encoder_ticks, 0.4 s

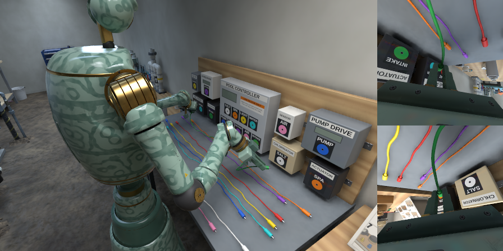R joints 15 25 -27 110 22 -110 101, 485 -308 115, 55 -44 -71, 62 78 -1, 12. L joints 18 24 -24 102 20 -105 98, 510 336 105, 52 48 -71, -66 75 2, 12. Torso joints 402. Base. Camera -39 -735 655, 38 79 -48, 89 -46 -6
2222,2333,1740,3300,2294,799,3198,12,2256,2322,1772,3210,2274,854,3158,12,402,0,0,2048

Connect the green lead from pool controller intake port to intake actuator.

2253,2315,1636,3364,2322,818,3100,0,2226,2422,1736,3302,2342,959,3039,0,403,0,0,2048
